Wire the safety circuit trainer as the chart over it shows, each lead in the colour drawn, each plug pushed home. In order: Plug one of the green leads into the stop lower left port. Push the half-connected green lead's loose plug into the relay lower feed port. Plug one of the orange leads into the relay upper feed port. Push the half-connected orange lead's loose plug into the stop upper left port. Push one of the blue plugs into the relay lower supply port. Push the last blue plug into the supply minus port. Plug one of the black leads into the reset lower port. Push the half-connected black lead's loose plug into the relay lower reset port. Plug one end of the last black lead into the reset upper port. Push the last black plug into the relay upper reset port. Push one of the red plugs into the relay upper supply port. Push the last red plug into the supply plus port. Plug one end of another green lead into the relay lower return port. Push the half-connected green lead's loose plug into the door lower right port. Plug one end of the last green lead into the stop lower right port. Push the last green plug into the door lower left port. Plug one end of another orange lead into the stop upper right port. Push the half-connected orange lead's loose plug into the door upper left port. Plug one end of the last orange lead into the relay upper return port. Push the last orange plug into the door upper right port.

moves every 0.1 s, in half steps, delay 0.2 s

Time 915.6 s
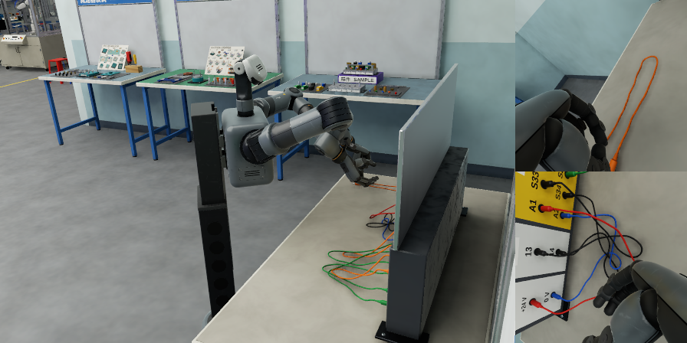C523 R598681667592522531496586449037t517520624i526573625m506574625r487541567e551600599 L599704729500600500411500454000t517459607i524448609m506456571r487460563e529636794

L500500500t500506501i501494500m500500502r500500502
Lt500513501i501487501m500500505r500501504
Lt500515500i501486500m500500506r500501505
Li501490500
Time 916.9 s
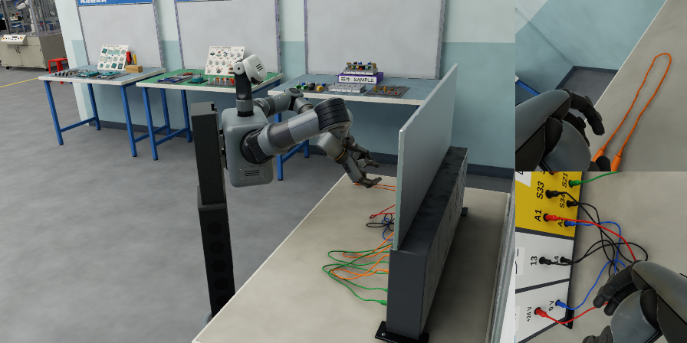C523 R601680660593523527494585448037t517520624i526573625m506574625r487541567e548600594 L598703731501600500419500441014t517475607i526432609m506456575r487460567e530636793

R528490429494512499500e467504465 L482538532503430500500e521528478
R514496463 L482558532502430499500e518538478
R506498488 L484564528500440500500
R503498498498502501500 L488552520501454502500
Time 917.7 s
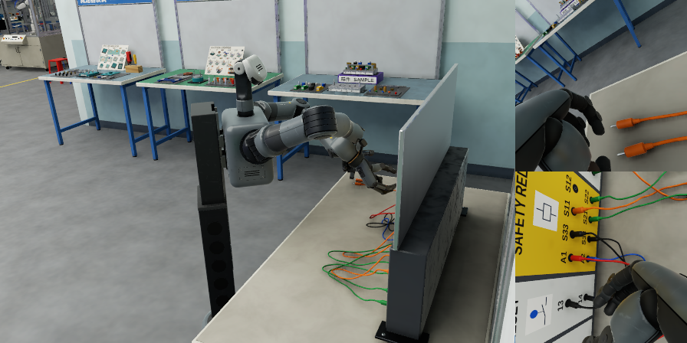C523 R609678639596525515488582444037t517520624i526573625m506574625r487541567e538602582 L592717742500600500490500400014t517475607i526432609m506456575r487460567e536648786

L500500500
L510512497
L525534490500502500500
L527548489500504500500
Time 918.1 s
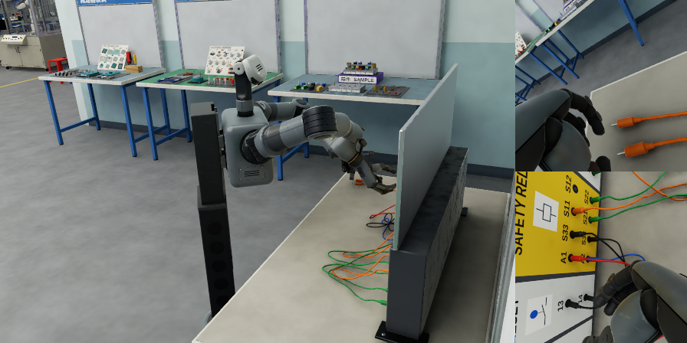C523 R609678639596525515488582444037t517520624i526573625m506574625r487541567e538602582 L592719742500600500493500400014t517475607i526432609m506456575r487460567e536648786

L516546495
L504532499
hold
hold
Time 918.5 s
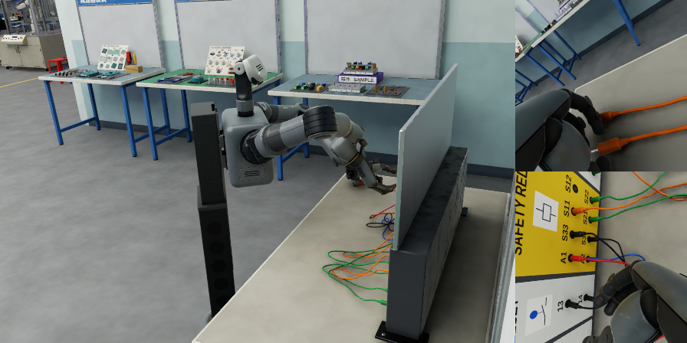C523 R609678639596525515488582444037t517520624i526573625m506574625r487541567e538602582 L596727740499600500491500400014t517475607i526432608m506456575r487460567e539653782

hold
Li500500501
Lt500496501i500504501
hold
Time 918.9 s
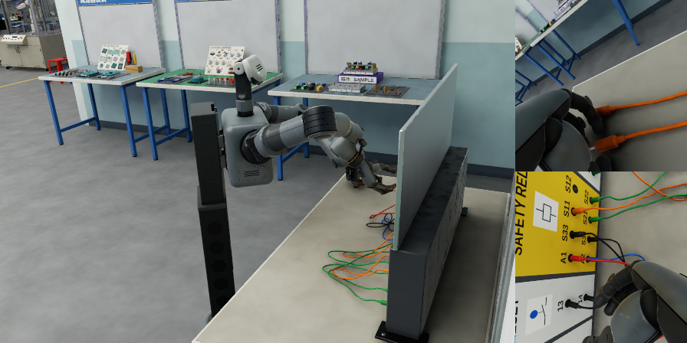C523 R609678639596525515488582444037t517520624i526573625m506574625r487541567e538602582 L596728740500600500491500400014t517475607i526432608m506456575r487460567e539653781

L500504500i499505500
L500504500500500500500t500498500i499505500
Li499505500
Lt500498500i499505500
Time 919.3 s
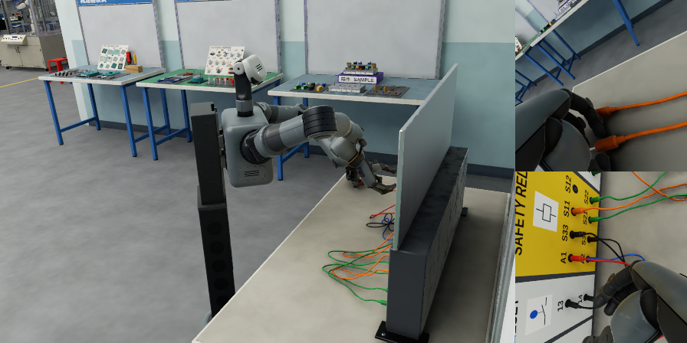C523 R609678639596525515488582444037t517520624i526573625m506574625r487541567e538602582 L596728740500600500491500400008t517471607i525437609m506456575r487460567e539653781

Lt500498500i499505500
Lt500497500i499505500
Lt500502500i500500501
L498504501t501498499i500502498m500500499r500500499
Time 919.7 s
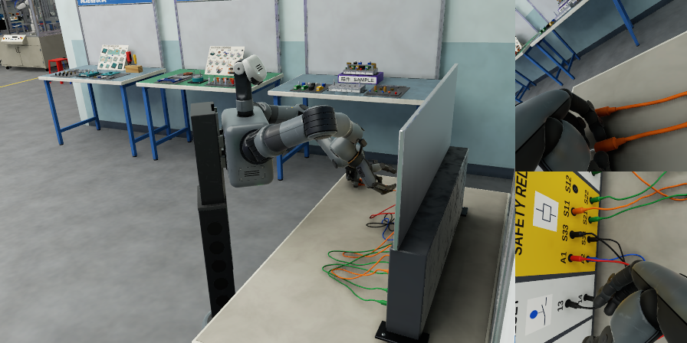C523 R609678639596525515488582444037t517520624i526573625m506574625r487541567e538602582 L596728740500600500491500400002t517469607i525443609m506456575r487460567e539653781

Lt501494498i500505497m500500497r500500497
Lt501491497i499507496
L498496501m500500497r500500497
L498486501t501492497i499508496m500500497r500500497
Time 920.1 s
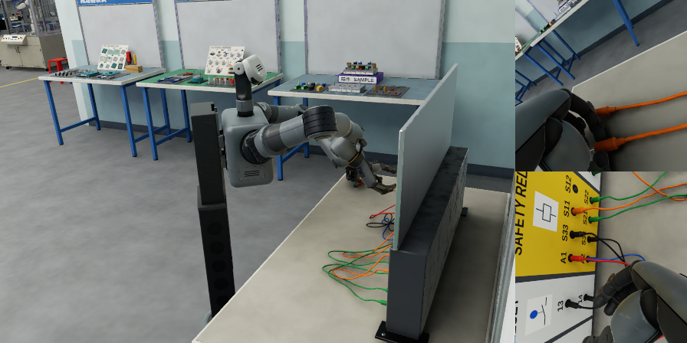C523 R609678639596525515488582444037t517520624i526573625m506574625r487541567e538602582 L596728740500600500491500400001t517468606i525444608m506456573r487460565e538654781

L502470499500506500500m500500497r500500497
L505454496500518500500t502492497m500500497r500500497e499470511
L508446497501534502500m500500497r500500497e493456521
L509446495502552503500
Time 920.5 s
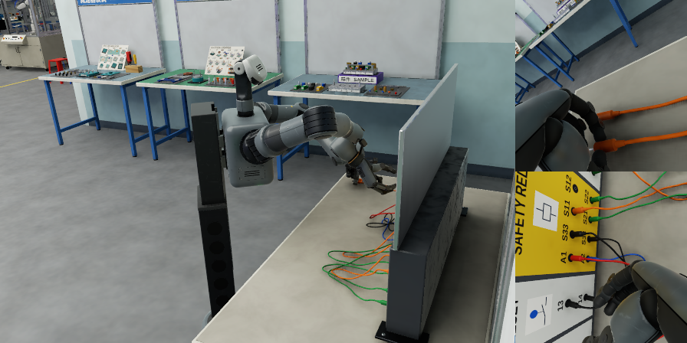C523 R609678639596525515488582444037t517520624i526573625m506574625r487541567e538602582 L596724740500600500488500401000t516467606i525445608m506456570r487460562e538652782

L512448493502564503500m500500497r500499497
L513448494502568503500
L513448494502568503500m500500497
L512446493502568503500m500499498r500499499e466454532
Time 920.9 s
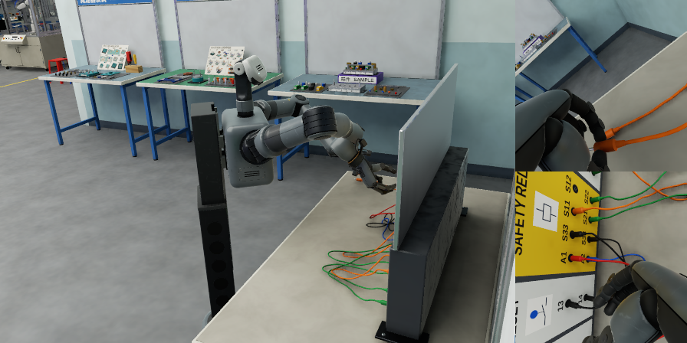C523 R609678639596525515488582444037t517520624i526573625m506574625r487541567e538602582 L598713739499600502450501414000t516467606i525445608m506456566r487459558e536643787

L512446493502568503500e464454531
L512448493503568500500e458460534
L512448493503568500500e458464528
L511448494503568500500
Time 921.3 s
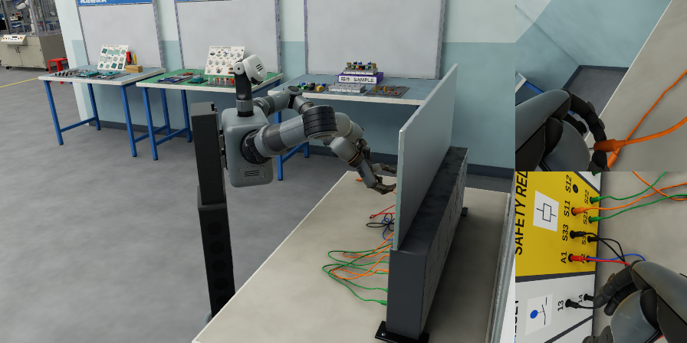C523 R609678639596525515488582444037t517520624i526573625m506574625r487541567e538601582 L601703738499600505418502443001t516467606i525445608m506455564r487458557e529634794

L513446494503568500500
L512448493503568500500
L512446493502568499500
L512448496502568499500
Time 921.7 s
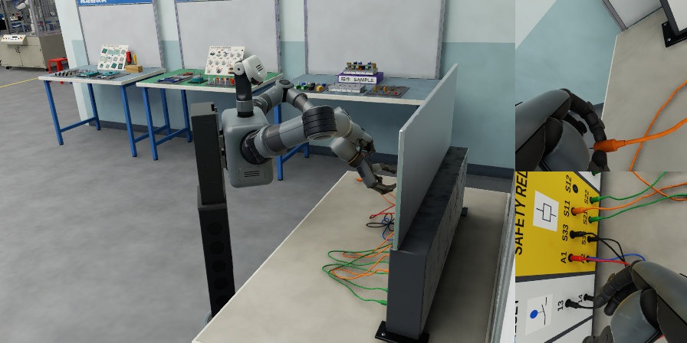C523 R609678639596525515488582444037t517520624i526573625m506574625r487541567e538602582 L604690736503600508400503497001t516467606i525445608m506455564r487458557e520627800

L512446496502568499500e478466505
L512448496502568499500
L513448494502568499500
L512448496502568499500
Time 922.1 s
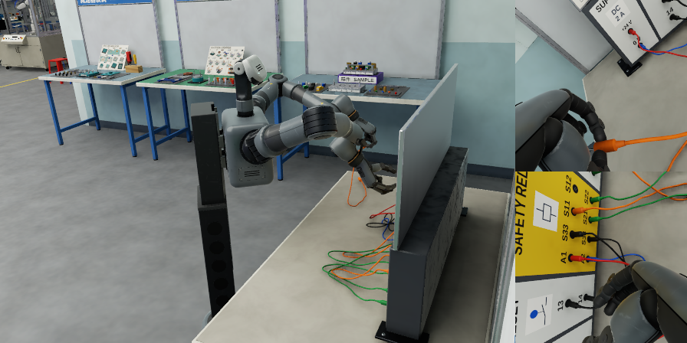C523 R609678639596525515488582444037t517520624i526573625m506574625r487541567e538602582 L607678735508599508412504547001t516467606i525445608m506455564r487458557e514621802

R500500500 L513446494500568497500
L513448494500568497500
L511448494500570497500
L509448493500570497500
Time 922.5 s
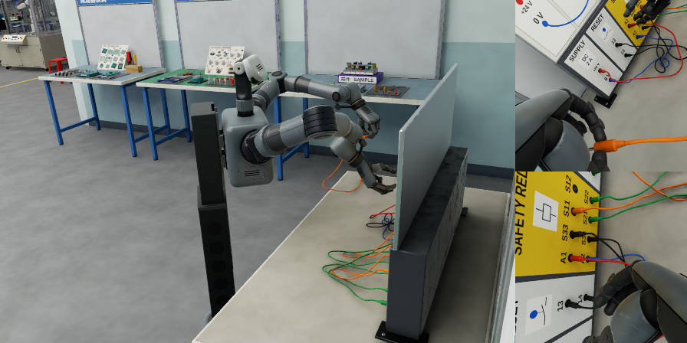C523 R609678639596525515488582444037t517520624i526573625m506574625r487541567e538601582 L610667734514599503445505583001t516467606i525445608m506455564r487458557e515617801

L512440493499562496500
L515426490498548491500e539492469
L518410488498530484500e526480474
L522392485495512478500e511472481
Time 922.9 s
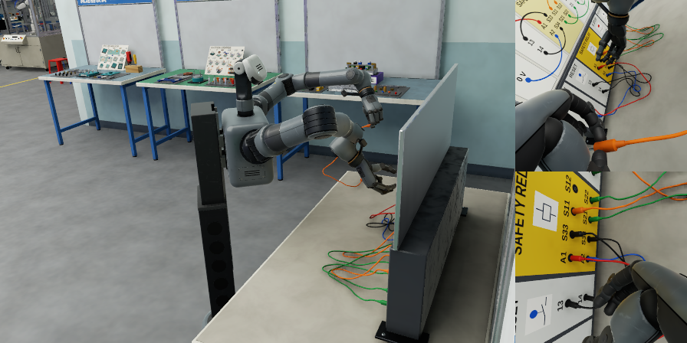C523 R609678639596525515488582444037t517520624i526573625m506574625r487541567e538601582 L612656732517598496485506599001t516467606i525445608m506455564r487458557e524619796

L523380484493502475500e505470483
L524376486492500473500e506470482
L524380486492500473500e509470480
L526380484492500473500t503491497r500499500e510470477
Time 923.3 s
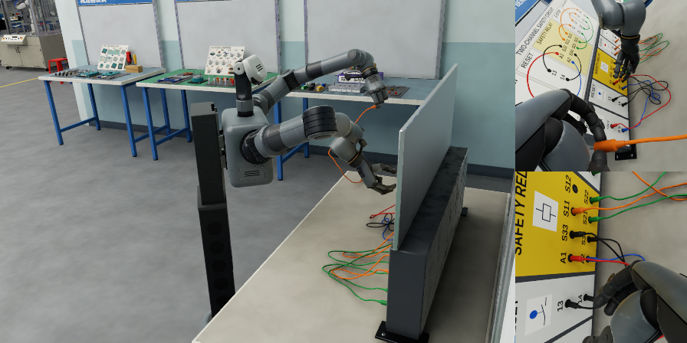C523 R609678639596525515488582444037t517520624i526573625m506574625r487541567e538602582 L618631729533594489500512599001t516467606i525445608m506455564r487458557e527614791

L524382486493498475500e512470473
L521380488493498475500e512468470
L514382492494500477500e508464468
L506386495494500479500
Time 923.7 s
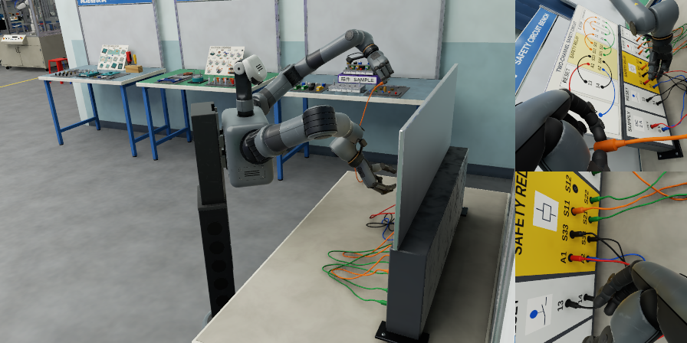C523 R609678639596525515488582444037t517520624i526573625m506574625r487541567e538602582 L624605725550585484502517598000t516467607i525445608m506455564r486457557e529607786

L500388497494500479500
L498390501495500481500
L498390501495500481500e501456456
L500388500493500482500e501450443
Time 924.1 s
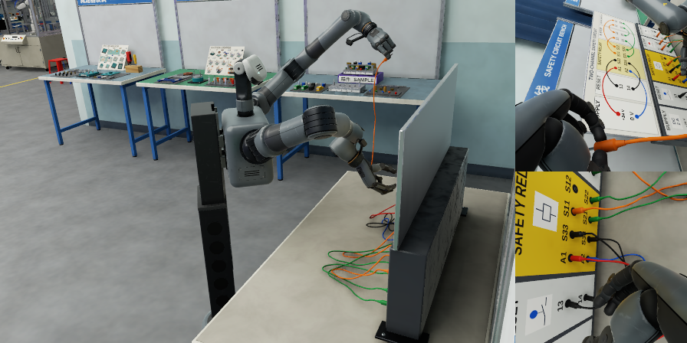C523 R609678639596525515488582444037t517520624i526573625m506574625r487541567e538601582 L625580724562575480506521598000t517467607i525445608m506455564r486457557e531600779

L499400498495498484500e500452442
L499424498497498487500
L498452501498498491500
L498480501
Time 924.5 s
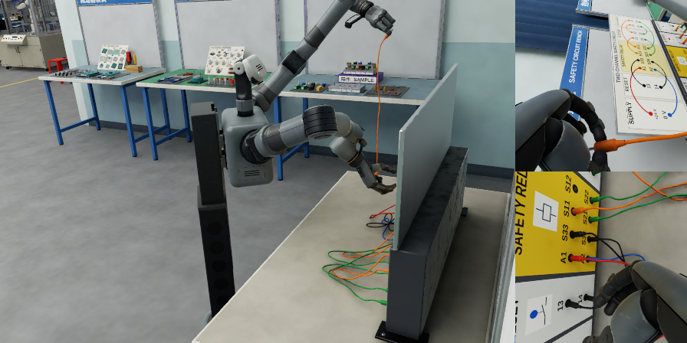C523 R609678639596525515488582444037t517520624i526573625m506574625r487541567e538601582 L625558724571567477508524597000t517467607i525445608m506455564r486457557e532590767

L501494502499500498500
hold
L500500500
hold
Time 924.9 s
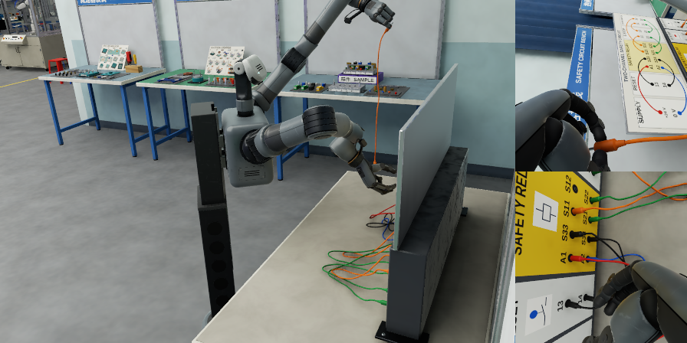C523 R609678639596525515488582444037t517520624i526573625m506574625r487541567e538601582 L625553724573565477509525596000t517467607i525445608m506455564r486457557e532586762

L500502487
L502504473
L505506452
L505508432
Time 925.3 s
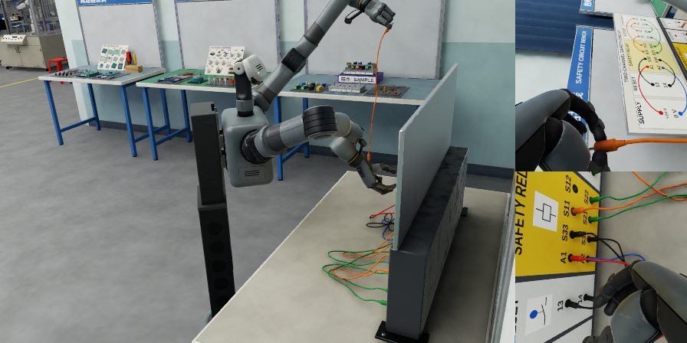C523 R609678639596525515488582444037t517520624i526573625m506574625r487541567e538601582 L625554723573564477509525596000t517467607i525445608m506455564r486457557e532587762

L506508421
L506508421e507498479
L505508422e505496478
L503508423e507498474
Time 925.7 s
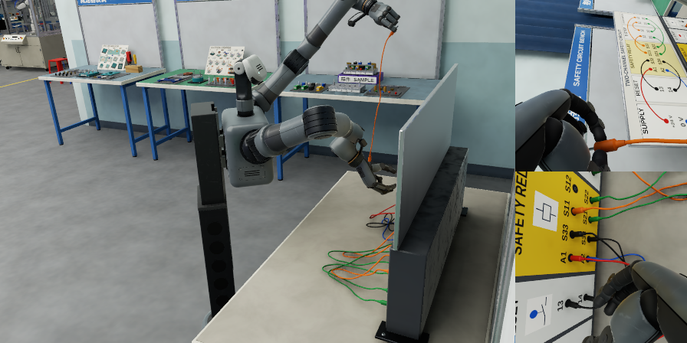C523 R609678639596525515488582444037t517520624i526573625m506574625r487541567e538601582 L627555708573565477508525596000t517467607i525445608m506455564r486457557e534588760

L505508422e509498467
L507510423e510498464
L505522432501500502500e510504477
L503540449502500503500e510512497
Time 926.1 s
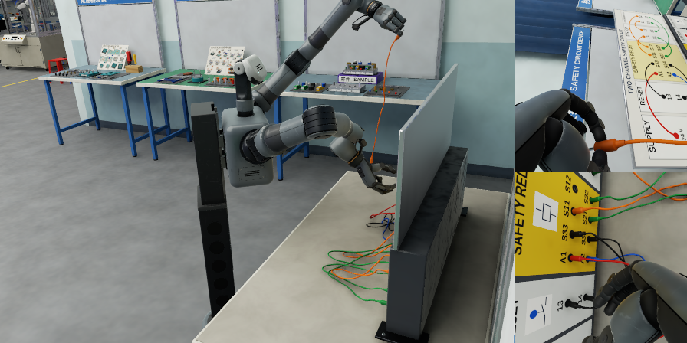C523 R609678639596525515488582444037t517520624i526573625m506574625r487541567e538601582 L628557692572565477508525596000t517467607i525445608m506455564r486457557e535587754

L500566474502500509500e510522528
L494586502503498513500e508528555
L481594528504496518500e497532577
L466594545505494519500e483530588
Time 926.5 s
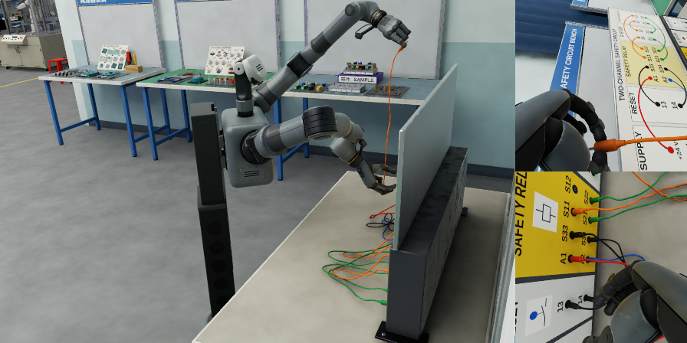C523 R609678639596525515488582444037t517520624i526573625m506574625r487541567e538602582 L628568682569569478507524597000t517467607i525445608m506455564r486457557e537589753

L453590553505492519500e471526589
L447590555503492520500e462524587
L447590555503492520500e459524576
L448592557505492522500e455524569
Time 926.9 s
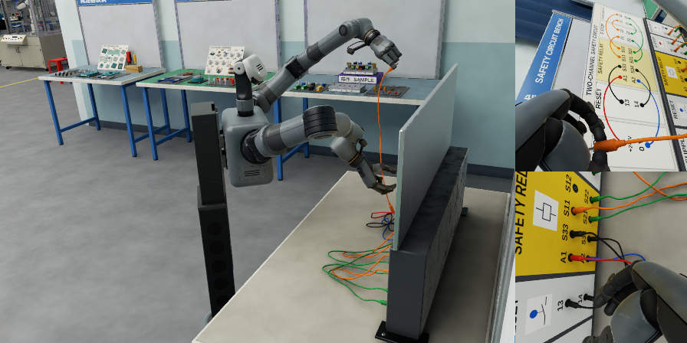C523 R609678639596525515488582444037t517520624i526573625m506574625r487541567e538601582 L620589692561578484499521598000t517467607i525445608m506455564r486457557e534595771

L456598550502492522500e459526558
L468608541497492522500e466530550
L480622526491490525500e477536541
R498500501 L490632516486490527500e486538531
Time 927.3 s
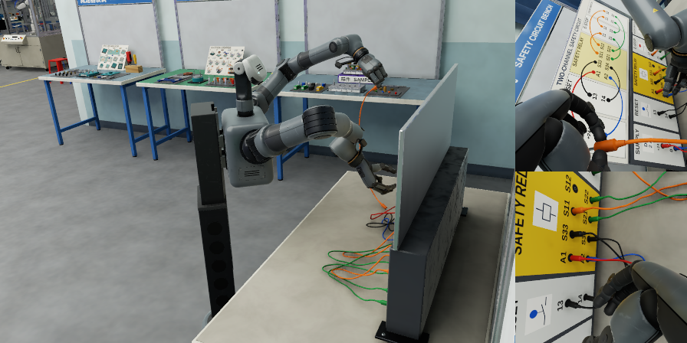C523 R609678639596525515488582444037t517520624i526573625m506574625r487541567e538602582 L610609704550586489489519598000t517467607i525445608m506455564r486457557e524601787

R494504518502496499500 L495638509484492528500
R482506542504492499500 L498638507483492527500
R470510572506488501500 L497638510481492525500e499546518
R461512595507486499500 L496640511481490525500
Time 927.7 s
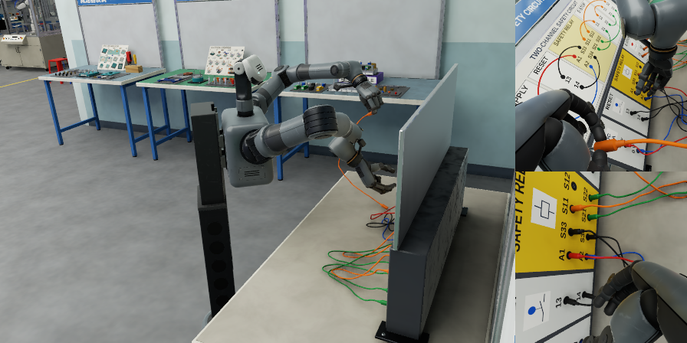C523 R608678642596524517489582444037t517520624i526573625m506574625r487541567e539601583 L607638706533593483479525594000t517467607i525445608m506455564r486457557e521609794

R455516610510484500500e553494570 L496640511483490527500
R453516611510482500500e551496577 L495642509483492527500
R455516610508482501500e548500579 L497636510483492524500
R455516610508482501500e545508582 L496626508485492520500
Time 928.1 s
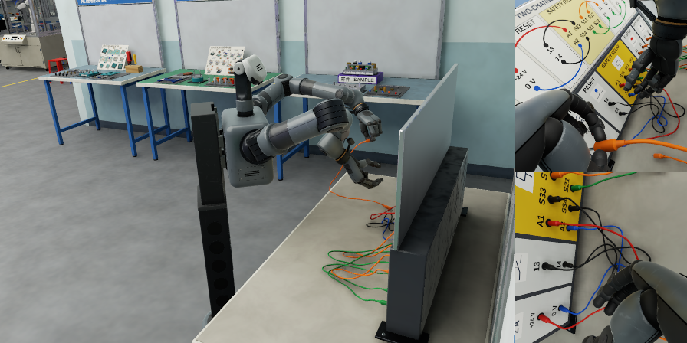C523 R600681663593522528495586448037t517520624i526573625m506574625r487541567e548600594 L606668708517595472466532589000t517467607i525445608m506455564r486457557e522620798

R453516609510482500500e540512583 L497590505490494516500t504491496i499508496
R453516609510480500500e535516582 L497550502495496509500
R469518599508482501500e527520576 L498518501
R490522587507486499500e522524567
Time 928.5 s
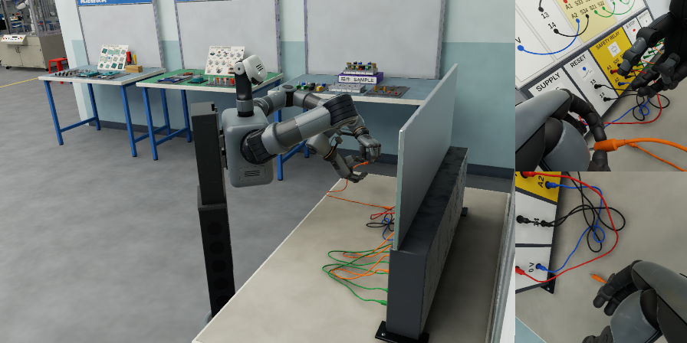C523 R590684687589520542502589454037t517520624i526573625m506574625r487541567e558602612 L605691709505593463457535583001t517467607i525445608m506455564r486457557e524633798

R513522564506492501500 L500500500500500500500
R527522537
R525514516500498500500
R512506503
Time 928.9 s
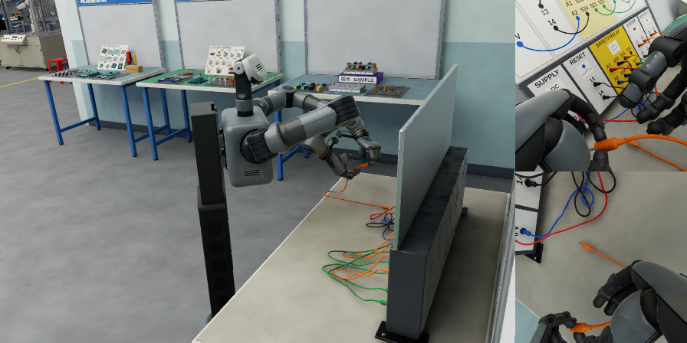C523 R589688703585518549505591458037t517520624i526573625m506574625r487541567e563607627 L605693710505593463457535583001t518467607i525445609m506455564r486457557e524634798

hold
hold
hold
R513504507500502500500t500505500i500495500m500495500
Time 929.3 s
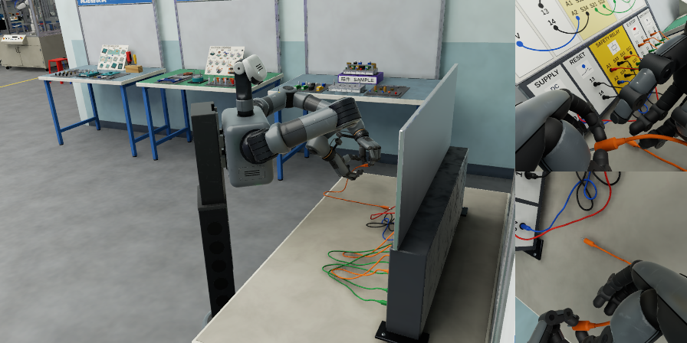C523 R592690705585518550506591458037t517520624i526573625m506574625r487541567e564609628 L605693709505593463457535583001t518467607i525445609m506455564r486457557e525634798

R528508513
R534510517500502500500t500505500i500495500m500495500
R531508516500504500500t500501500i500499500m500499500
R519504511t500504499i500498499m500498499
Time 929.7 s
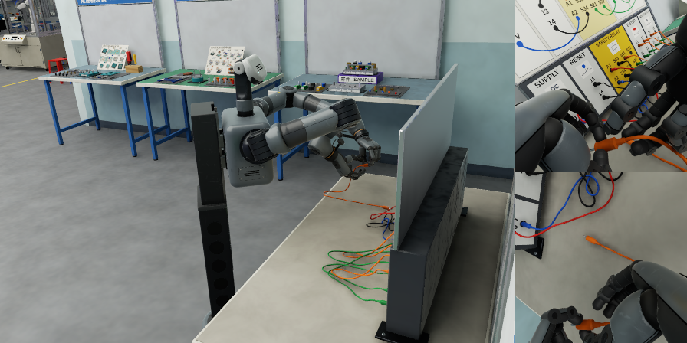C523 R596691707585518549505591458029t517524624i525569625m506569625r487541567e564610629 L605693709505593463457535583001t518467607i525445609m506455564r486457557e525634798

Rt499502500i500499500m500498500
Rt500503500i500499500m500498500
Rt500508498i500496499m500496499r500500498
Rt500501500i500498500m500498500r500499500
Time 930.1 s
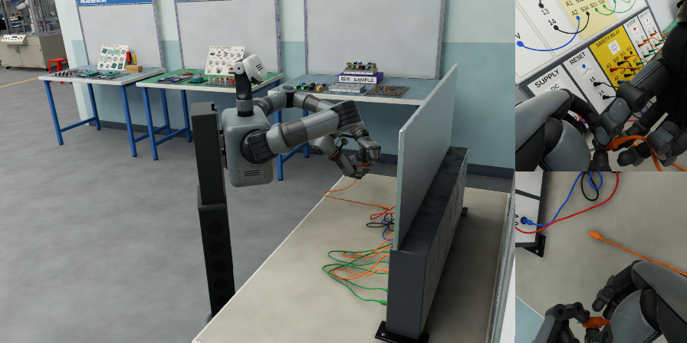C523 R599692708586518547504591458023t517527623i525567624m506567624r487541567e565612631 L605693710505593463457535583001t518467607i525445609m506455564r486457557e525634798

Rt500503500i500497500m500496500
Ri500498501m500497501
Ri500497500m500496500
Rt500503500i500496500m500495500
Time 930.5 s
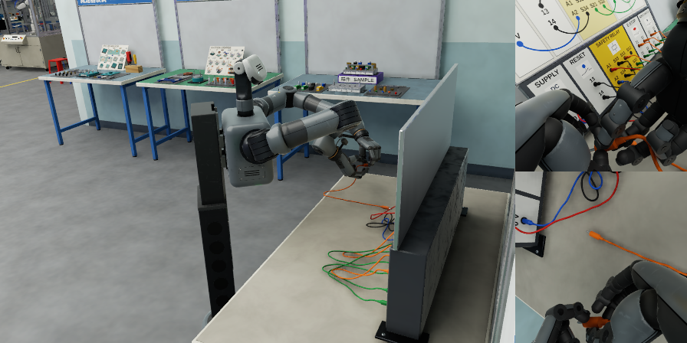C523 R599692708586518547504591458016t517531623i525564624m506563624r487540566e565612631 L605693709504593463457535583001t518467607i525445609m506455564r486457557e525634798

Rt500503500i500496500m500495500 Lt502492497
Rt500503500i500496500m500495500
Rt500498500i500496500m500495500
Ri500495500m500495500
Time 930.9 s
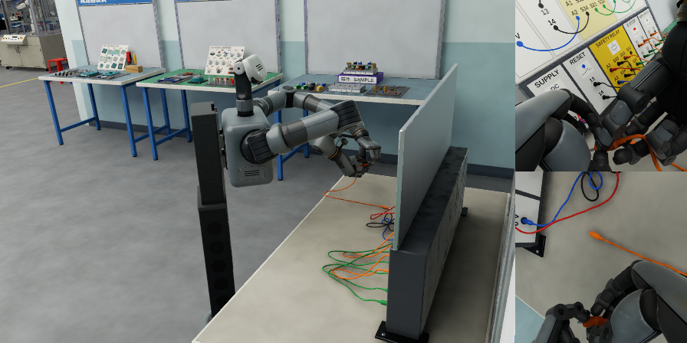C523 R599692708586518547505591458009t517533623i525560625m506558625r487540567e565612631 L605693709504593463457535583001t518467607i525445609m506455564r486457557e525634798

Ri500500499m500495500
Ri500501500m500495500
Rm500494500
Rt501511497i499493498m500496497r500501499
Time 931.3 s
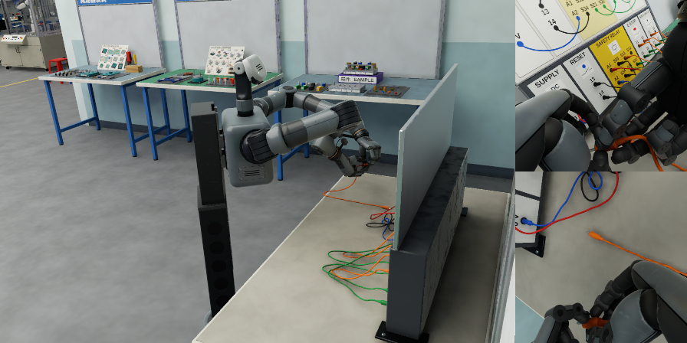C523 R599692708586518547504591458008t517531623i524558625m506552625r487540567e565612631 L605692709504593463457535583001t518467607i525445609m506455564r486457557e525634798

Rt502519494i499488496m500493494r500500497
Rt501515496i499490497m500495496
Rt502516495i499489497m500494497r500500497
Rt502519493i499487495m500493496r500500497
